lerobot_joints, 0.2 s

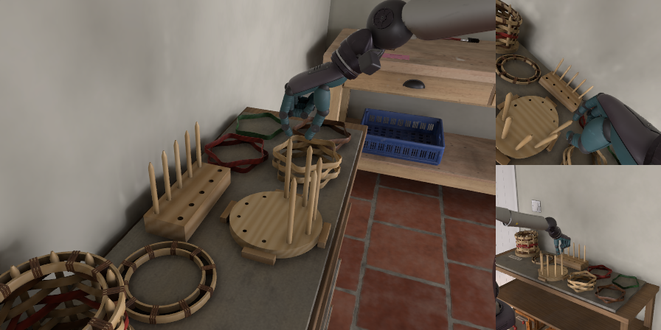R joints -5 5 -18 103 27 35 -37, 544 -35 191, 8 1 -100, 98 15 8, 7, tips 20 28 125, 21 66 126, 6 35 74, -9 33 67, -20 34 60. Torso joints 581. Base. Camera 390 637 525, 31 -80 -52, -93 -36 1
{"j1.pos": -5.3, "j2.pos": 5.1, "j3.pos": -17.5, "j4.pos": 102.8, "j5.pos": 26.8, "j6.pos": 35.2, "j7.pos": -37.4, "grip.pos": 7, "thumb_x.pos": 20.3, "thumb_y.pos": 28.2, "thumb_z.pos": 124.8, "index_x.pos": 21.5, "index_y.pos": 65.6, "index_z.pos": 125.7, "middle_x.pos": 5.6, "middle_y.pos": 34.9, "middle_z.pos": 74.2, "ring_x.pos": -9.3, "ring_y.pos": 32.7, "ring_z.pos": 67.3, "little_x.pos": -19.9, "little_y.pos": 34.1, "little_z.pos": 60.5, "t1.pos": 580.6, "forward.pos": 0.0, "left.pos": 0.0, "turn_left.pos": 0.0}

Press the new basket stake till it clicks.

{"j1.pos": -5.4, "j2.pos": 4.8, "j3.pos": -17.5, "j4.pos": 103.7, "j5.pos": 26.3, "j6.pos": 35.0, "j7.pos": -37.3, "grip.pos": 7, "thumb_x.pos": 20.5, "thumb_y.pos": 28.7, "thumb_z.pos": 124.8, "index_x.pos": 21.4, "index_y.pos": 64.9, "index_z.pos": 125.6, "middle_x.pos": 5.6, "middle_y.pos": 34.9, "middle_z.pos": 74.1, "ring_x.pos": -9.5, "ring_y.pos": 32.7, "ring_z.pos": 67.4, "little_x.pos": -19.3, "little_y.pos": 34.2, "little_z.pos": 60.3, "t1.pos": 580.6, "forward.pos": 0.1, "left.pos": 0.0, "turn_left.pos": 0.0}
